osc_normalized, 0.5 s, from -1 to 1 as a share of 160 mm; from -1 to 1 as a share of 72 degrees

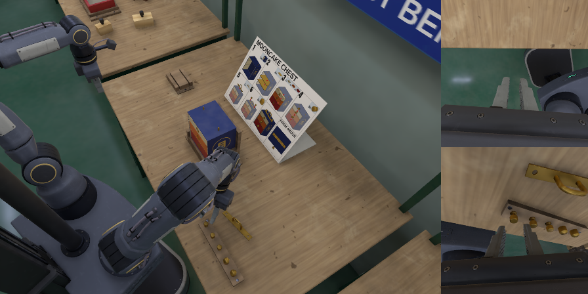R 302 -278 65, -49 -9 -87, 17 -98 0, 29. L 363 269 260, 0 0 -100, -42 -91 0, 16. Base. Camera 27 -556 1023, 44 36 -82, 64 -77 0

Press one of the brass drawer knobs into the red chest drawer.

[-0.052, -0.004, -0.188, 0.000, 0.000, 0.000, 0.47, 0.000, 0.000, 0.000, 0.000, 0.000, 0.000, 0.71, 0.000, 0.000, 0.000]
